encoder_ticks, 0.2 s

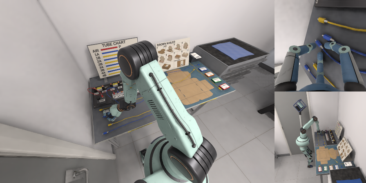R joints -19 45 127 119 44 5, 382 307 21, 16 73 -67, -15 -65 -74, 27, tips 0 -21 146, 19 11 147, -18 10 147. Torso joints 315. Base. Head -20 53. Camera 39 184 709, 56 -21 -80, -34 -94 0
1830,2555,3487,3398,2554,2103,27,0,-21,146,19,11,147,-18,10,147,315,0,0,2048,1820,2652

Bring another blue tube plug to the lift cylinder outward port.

1818,2557,3479,3405,2548,2110,27,0,-21,146,19,11,147,-18,10,147,315,0,0,2048,1820,2652
